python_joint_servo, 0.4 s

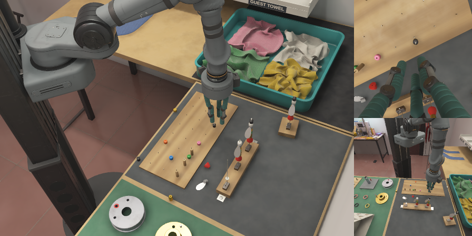R joints 30 -13 60 113 -5 8 19, 510 -177 891, 0 -1 -100, 58 82 -1, 24. Torso joints 924. Base. Camera 185 -996 1908, 14 64 -75, 95 -31 -9
arm.servo_j([0.531, -0.235, 1.049, 1.975, -0.090, 0.133, 0.340])
arm.gripper.move(0.024)
torso.move(0.924)
base.move(0.000, 0.000, 0.000)

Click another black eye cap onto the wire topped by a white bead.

arm.servo_j([0.492, -0.271, 1.170, 1.947, -0.018, 0.031, 0.292])
